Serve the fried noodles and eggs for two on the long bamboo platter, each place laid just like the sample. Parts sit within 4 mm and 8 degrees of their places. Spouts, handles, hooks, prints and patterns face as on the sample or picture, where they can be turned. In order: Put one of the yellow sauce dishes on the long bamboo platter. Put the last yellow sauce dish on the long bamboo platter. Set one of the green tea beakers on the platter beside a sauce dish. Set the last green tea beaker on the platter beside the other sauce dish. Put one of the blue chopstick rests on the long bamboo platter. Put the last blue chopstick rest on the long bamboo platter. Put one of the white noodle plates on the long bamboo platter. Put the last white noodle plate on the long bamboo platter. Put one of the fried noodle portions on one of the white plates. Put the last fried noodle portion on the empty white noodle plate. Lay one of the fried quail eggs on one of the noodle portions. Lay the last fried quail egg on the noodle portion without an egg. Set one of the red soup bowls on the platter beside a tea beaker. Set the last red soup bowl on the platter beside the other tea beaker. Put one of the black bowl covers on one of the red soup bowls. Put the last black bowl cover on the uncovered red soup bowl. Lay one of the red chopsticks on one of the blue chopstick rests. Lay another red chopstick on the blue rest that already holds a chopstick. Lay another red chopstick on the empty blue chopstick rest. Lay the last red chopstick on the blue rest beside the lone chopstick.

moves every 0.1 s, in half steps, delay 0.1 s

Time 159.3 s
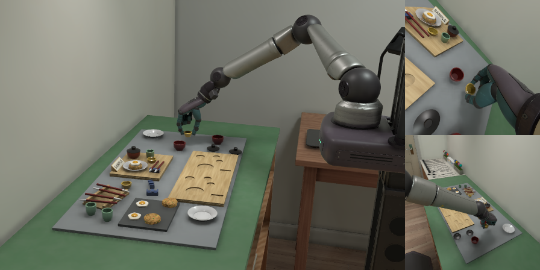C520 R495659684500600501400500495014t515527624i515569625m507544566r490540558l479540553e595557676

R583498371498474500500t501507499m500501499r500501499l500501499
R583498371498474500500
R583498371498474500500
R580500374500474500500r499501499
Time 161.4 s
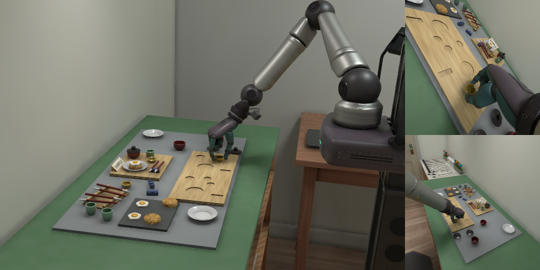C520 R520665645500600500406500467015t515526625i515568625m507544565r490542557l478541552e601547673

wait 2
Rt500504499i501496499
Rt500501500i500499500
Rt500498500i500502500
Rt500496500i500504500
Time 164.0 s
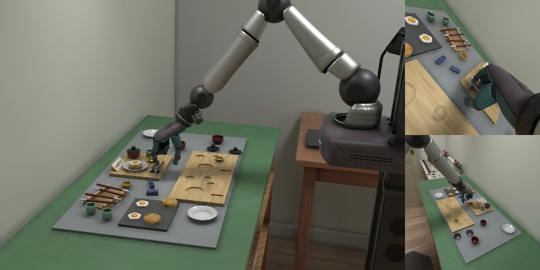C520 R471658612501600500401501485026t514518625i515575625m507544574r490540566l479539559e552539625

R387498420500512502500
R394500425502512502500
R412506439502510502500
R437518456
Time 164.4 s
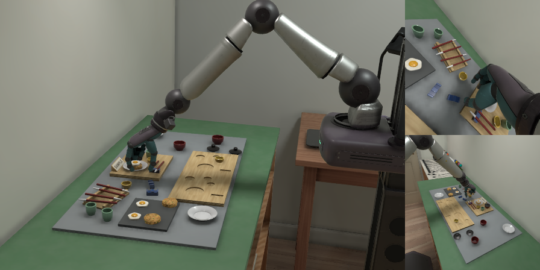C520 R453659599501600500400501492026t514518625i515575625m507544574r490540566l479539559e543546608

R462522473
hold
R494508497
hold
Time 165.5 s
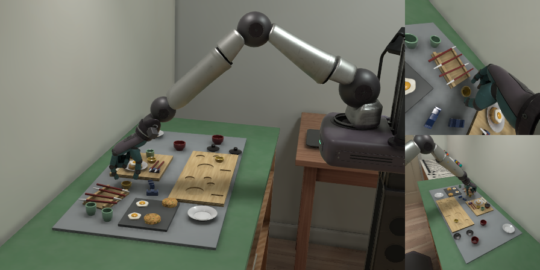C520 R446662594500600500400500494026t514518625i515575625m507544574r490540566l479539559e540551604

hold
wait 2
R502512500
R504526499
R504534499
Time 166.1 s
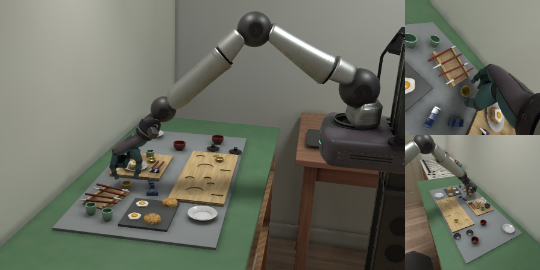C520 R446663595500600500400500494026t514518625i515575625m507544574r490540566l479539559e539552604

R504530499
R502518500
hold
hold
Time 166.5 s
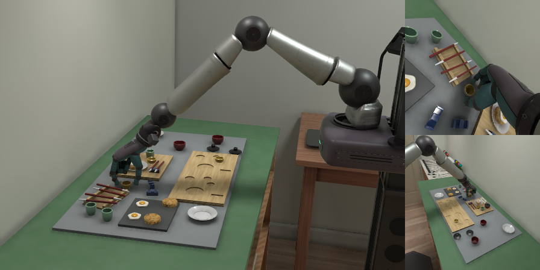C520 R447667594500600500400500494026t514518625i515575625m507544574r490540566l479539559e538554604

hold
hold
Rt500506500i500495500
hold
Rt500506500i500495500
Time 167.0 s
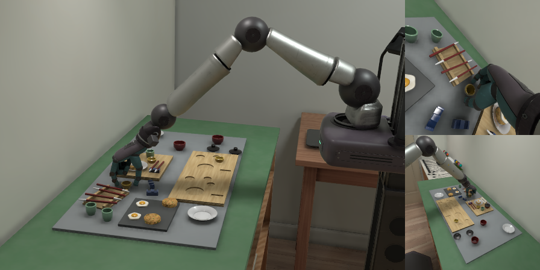C520 R447668594500600500400500494020t515522625i515572625m507544574r490540566l479539559e538554604

Rt500505500i500495500
Rt500505500i500495500
Rt500501500i500499500
Rt501504499i501496499m500500499r500500499
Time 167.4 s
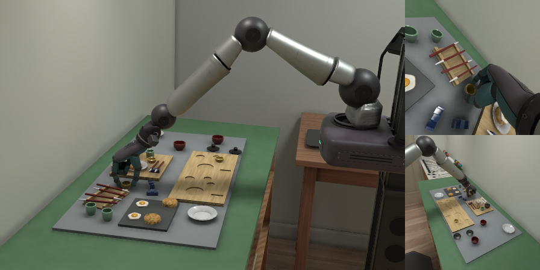C520 R447667594500600500400500494016t515525625i515569626m507544574r490540566l479539559e538554604

Rt501507498i501493498m500500497r500500497l500500497
R504490501
R508472501t501508498i501493498m500500497r500500497
R526456503500496500500i501493499m500500497r500500497l501501498
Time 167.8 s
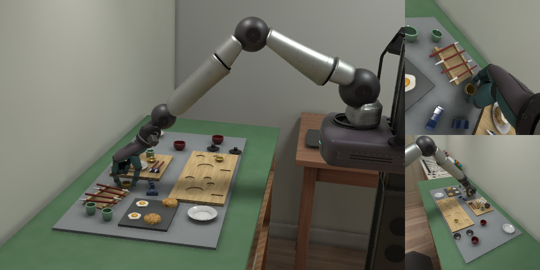C520 R447667594500600500400500494014t515526624i515568625m507544571r490540563l479540556e538553604

R556446504500490500500m500500497r500500497l501501498
R588452506500484500500m500500497r500500497l500500498
R616466509498480500500t500507499m500500497l500500498
R632482510498476500500
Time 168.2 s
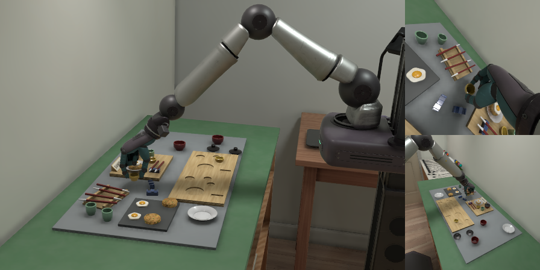C520 R457659595500600500401500488014t515527624i515568625m507544567r491540559l479540554e545543609

R641492510498474500500i501492498m500501498r499501499l500501499
R643496510500474500500
R643498508500474498500
R643498510500474498500t501508498r500501499l500500499
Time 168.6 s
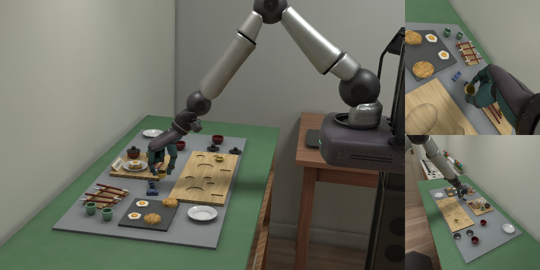C520 R479659597500600500403500474015t515526625i515568625m507545565r490541558l478541553e554534620

R645500510498474498500
R641500510498474500500
R633502508498474500500
R611508506500478500500
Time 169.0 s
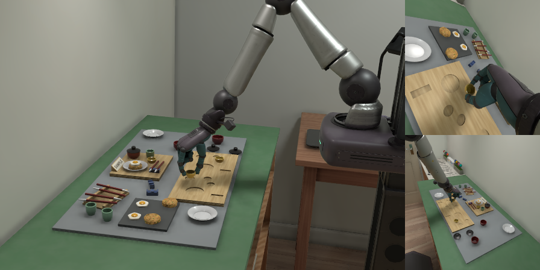C520 R501659598500600500408500461015t515526624i515568625m507545565r490542558l478541552e563530632

R580520505
R550524503500492500500
R526520501498496498500
hold
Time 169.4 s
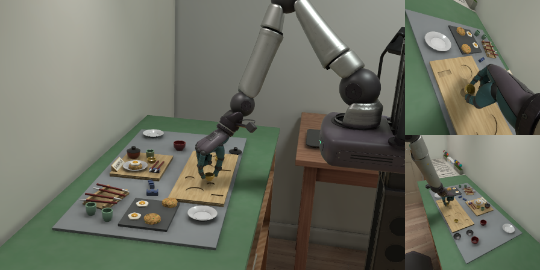C520 R511662599500600500411500455015t515526624i515568625m507545565r490542558l478541552e566531636

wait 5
R500500500
hold
hold
hold
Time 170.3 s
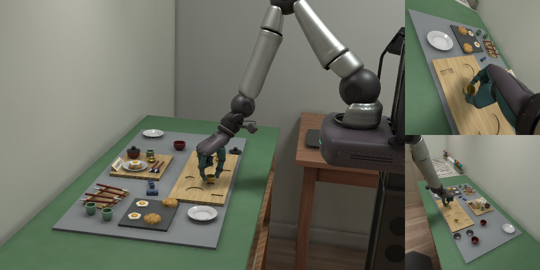C520 R511662599501600500411500455015t515526624i515568625m507545565r490542558l478541552e565531637

R504504501
R504510503502500502500
R504514503
R504514501
R504512501
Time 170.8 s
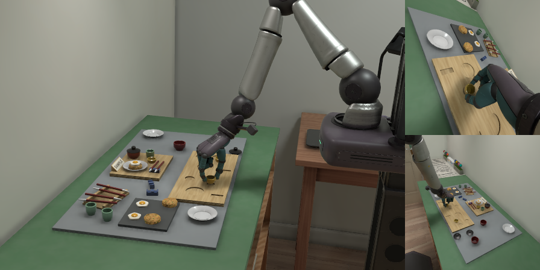C520 R511664599500600500411500455015t515526624i515568625m507545565r490542558l478541552e564532636

R502510500
hold
R502502500
hold
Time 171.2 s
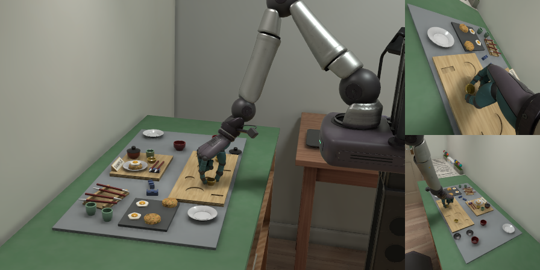C520 R511666599500600500411500455015t515526624i515568625m507545565r490542558l478541552e563533636

hold
Rt501504499i500496499
Rt501500500i500499500
Rt500498500i500502500
Rt499496500i500504500
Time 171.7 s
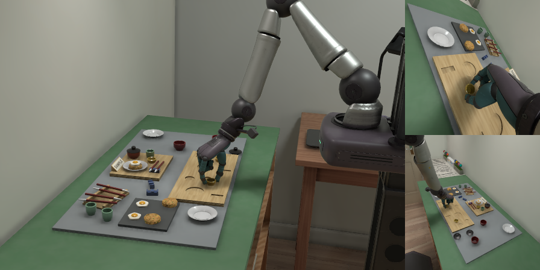C520 R512666599500600500411500455016t515525625i515569625m507545565r490542558l478541552e563533636

Rt499496500i500505500
Rt500496500i500503500m500500502r500500502l500500501
Rm500499505r500500503l500499504
Rm500500506r500500504l500499503
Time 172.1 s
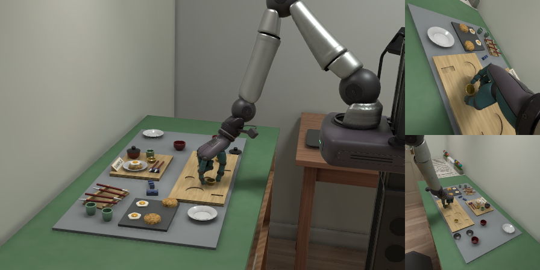C520 R512666599500600500411500455023t515521624i515573625m507545566r490541559l478541553e563533636

R500490500m499500505r500500504l501498503
R498472498m499500504l501499503
R484452487m500500502r500500502l501499503
R461440468m500500502r500500502
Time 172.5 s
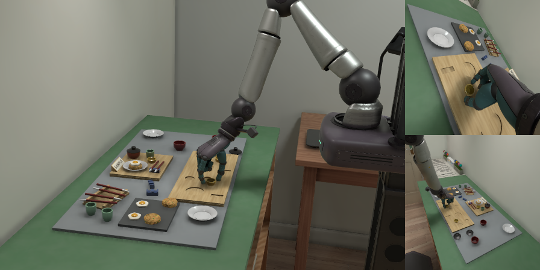C520 R511664599500600500411500455024t515520624i515574625m506544573r490541563l479539557e565531636

R434444449l500500502
R409460430r500499501
R395476420r500499501
R388488414
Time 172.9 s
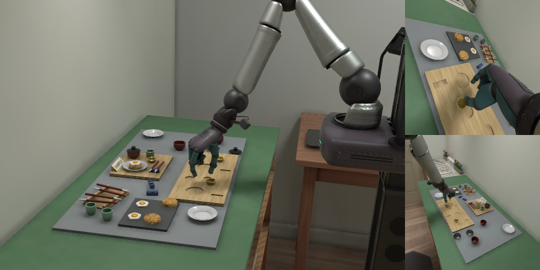C520 R501656591500600500411500455024t515520624i515574625m506544574r490541565l479539559e562529628

R386494412
R388496410
R388498412
R388498412
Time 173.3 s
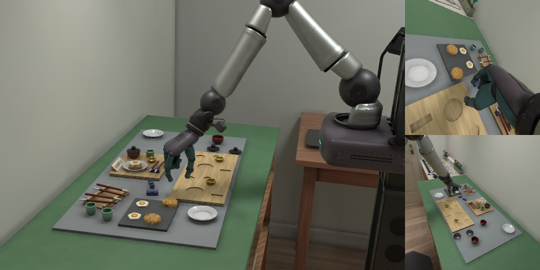C520 R483655577500600500411500455024t515520624i515574625m506544574r490540566l478539560e553534615

R386498412
R386498412
R386496412
R388496412
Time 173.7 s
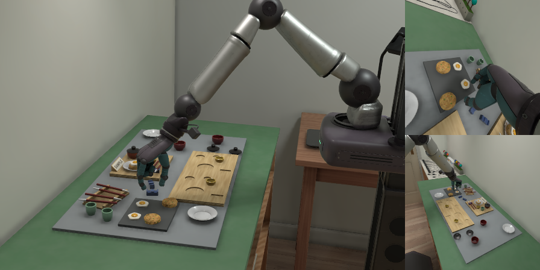C520 R465655563500600500411501455024t515520624i515574625m506544574r490540566l478539560e544543604

R391498417
R397500420e451594446
R413508433e459592456
R436518452e468582466
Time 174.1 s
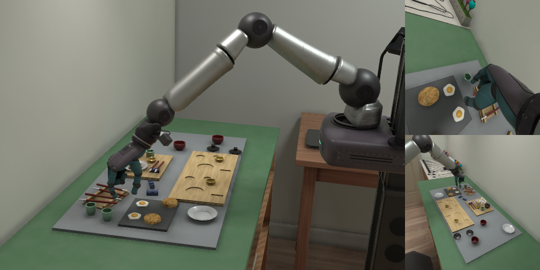C520 R446656549500600501411501455024t515520624i515574625m506544574r490540566l478539560e537556595

R462524473e480560476
Re488536486
hold
hold
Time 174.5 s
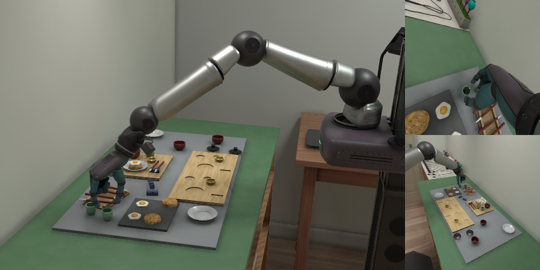C520 R441659545500600501411500455024t515520624i515574625m506544574r490540566l478539560e534563592

hold
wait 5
R504512503498500500500
R504528503
R504538503
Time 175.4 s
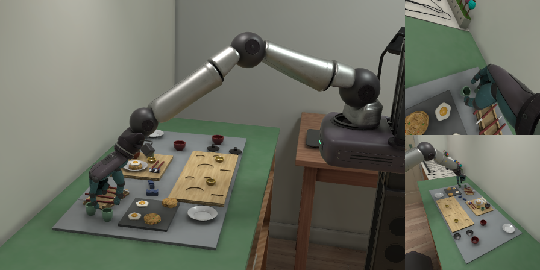C520 R441660545500600500411500455024t515520624i515574625m506544574r490540566l478539560e534564593

R502536502
R502524500
hold
hold
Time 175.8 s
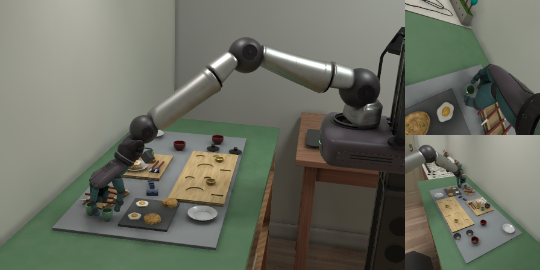C520 R441665545500600500411500455024t515520624i515574625m506544574r490540566l478539560e533568592

hold
hold
Rt500505500i500495500
hold
Rt500505500i500495500
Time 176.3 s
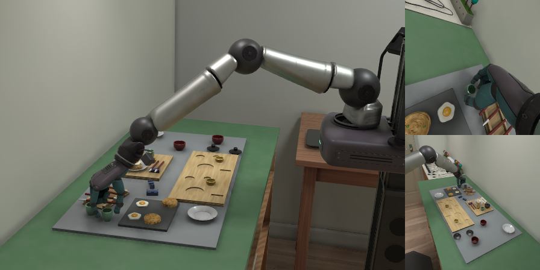C520 R441666545500600500411500455018t515523624i515570625m506544574r490540566l478539560e533568592

Rt500505500i500495500
Rt500504500i500495500
Rt500501500i500499500
Rt500504499i500495499m500500499l500500499
Rt501509498i501491498m500500497r500500497l501500497
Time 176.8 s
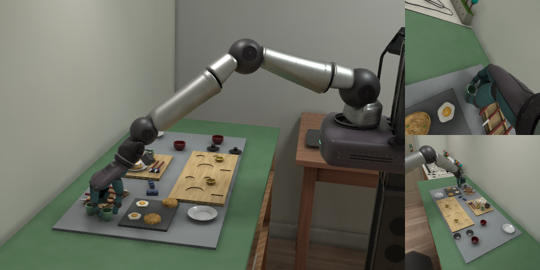C520 R441666545500600500411500455015t515526625i515568626m506544574r490540566l478539560e533568592

R505488505
R509470508t500510498i501490498m500500497r500500497l501501497
R522452522m500500497r500500497l501501497
R547446543t501510498m500500497
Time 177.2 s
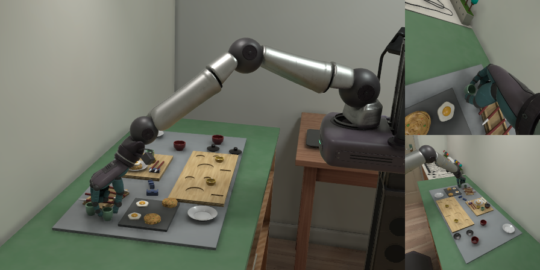C520 R441664545500600500411500455013t515527625i515566626m506544570r490540562l479539556e534565593

R573452566m500500497r500500497l500500498
R594470586
R606484597m500500497r500501497l500500498
R611494602
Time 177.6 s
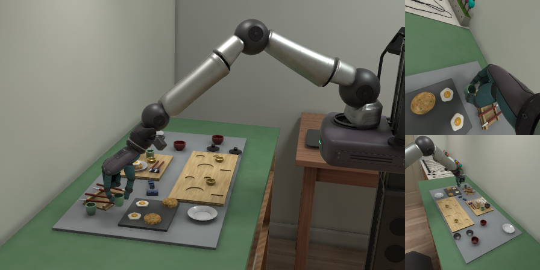C520 R454657557499600500411499455013t515527625i515566626m506544566r490540559l479540553e540550602

R613498602m500500497l500501498
R613498602r499501499
R613498602
R613498602
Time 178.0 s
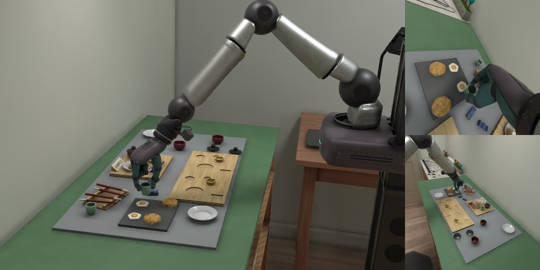C520 R469657571499600500411499455013t515527625i515566626m506544564r490542557l478541551e548540615

R613498602m500501499r500501499l500501500
R613498602
R613498602
R613500602
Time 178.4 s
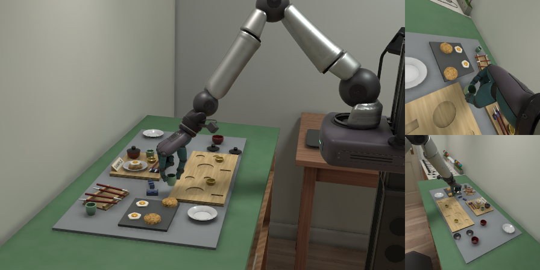C520 R486657587499600500411499455014t515527625i515566626m506545563r490542556l478542551e558534629

R610500600
R604502597
R589508581
R566520559
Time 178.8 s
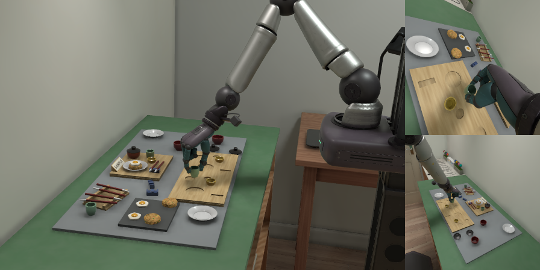C520 R503657603500600500411500455014t515527625i515566626m506545563r490543556l478542551e571532644

R542526536
hold
hold
hold
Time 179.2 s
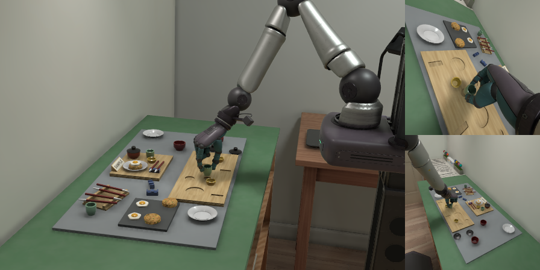C520 R509660609500600500411500455014t515527625i515566626m506545563r490543556l478542551e573534649

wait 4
R500500498
hold
hold
hold
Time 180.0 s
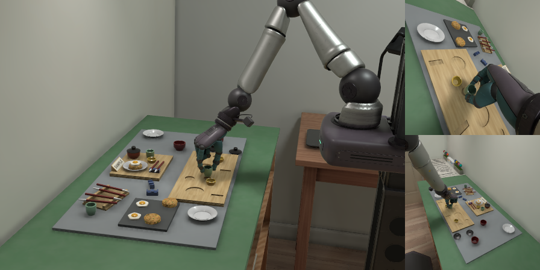C520 R509661609500600500411500455014t515527625i515566626m506545563r490543556l478542551e573534649

hold
R502504500
R502510500
R502514500
R502514500
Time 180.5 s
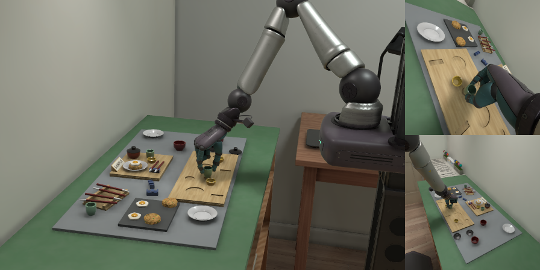C520 R509662609500600500411500455014t515527625i515566626m506545563r490543556l478542551e572535649

R502512500
R502510498
hold
hold
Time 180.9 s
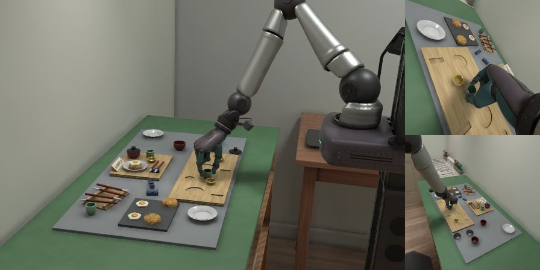C520 R509664609500600500411500455014t515527625i515566626m506545563r490543556l478542551e571536649

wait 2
Rt500505499i501495499
Rt500499500i500499500
Rt500498500i500502500
Rt500496500i500504500
Rt500493500i500508500m500499503r500499502l500499501
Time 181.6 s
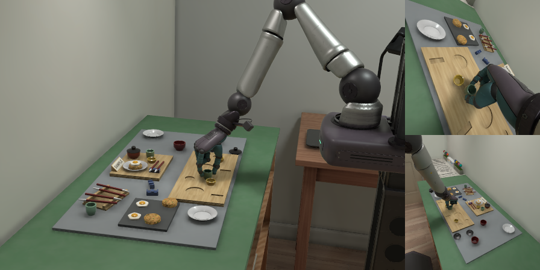C520 R509664609500600500411500455017t515524625i515569626m506545563r490543556l478542551e570536649

Rt500495500i500506500m500499506r500499504l500499503
Rm500500506
Rm500500506r500499506l501499506
Ri500499500m500500505
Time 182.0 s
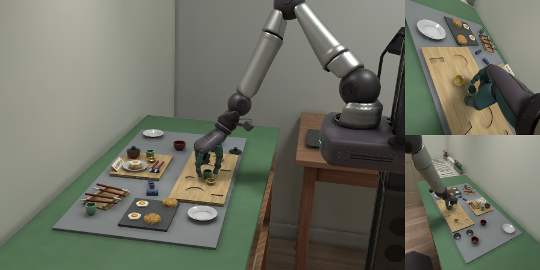C520 R509664609500600500411500455025t515520625i515575626m506544570r490541561l478540555e570536649

Rm500499504r500499505l500500503
R498488500m500500502r500500502l500500502
R495468495m500500502
R475452483500502500500r500500501
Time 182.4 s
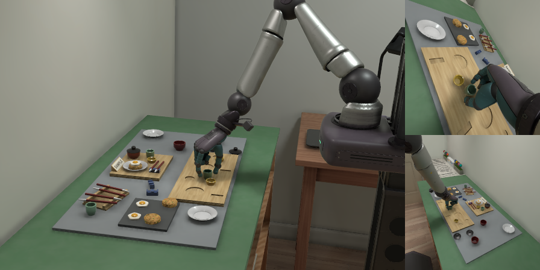C520 R509663609500600500411500455024t515519625i515574626m506544574r490540565l478540559e571536649

R448446462500504502500
R418456440500508502500
R392472423499510504500
R381486415499512504500
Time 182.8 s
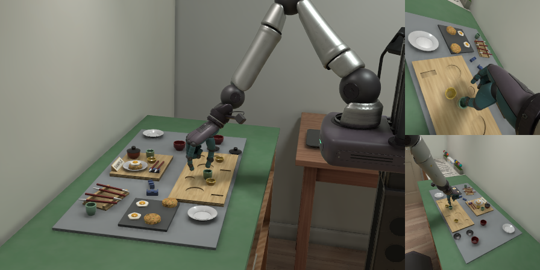C520 R498656602499600499409499458024t515519625i515574626m506544574r490540566l478540559e567532639

R376494412499512506500
R374496410499512506500
R374496410501512506500
R374498410499514506500
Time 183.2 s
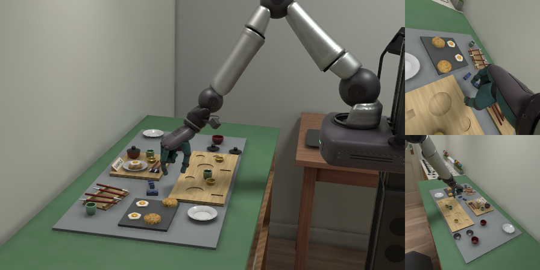C520 R478655588497600499407497464024t515519625i515574626m506544574r490540566l478540559e554534622

R374498410499514504500
R374498412499514506500
R374496412499512506500
R376496412499512506500
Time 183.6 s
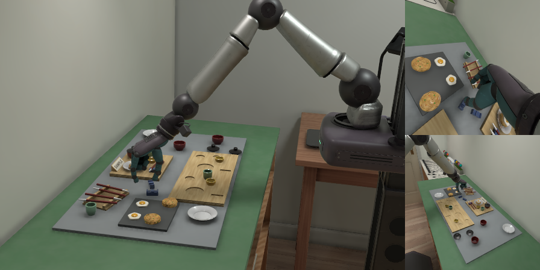C520 R458655574495600499404495471024t515519625i515574626m506544574r490540566l478540559e545541604

R376496412499512506500
R378498414499512506500
R383500417499512506500
R401508429499510504500
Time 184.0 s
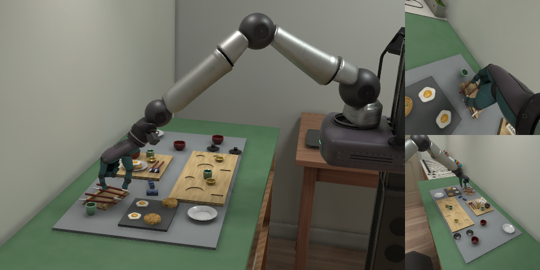C520 R438655560493600498403493477024t515519625i515574626m506544574r490540566l478540559e538554588

R428520448499508504500
R457524470
R478518486
hold
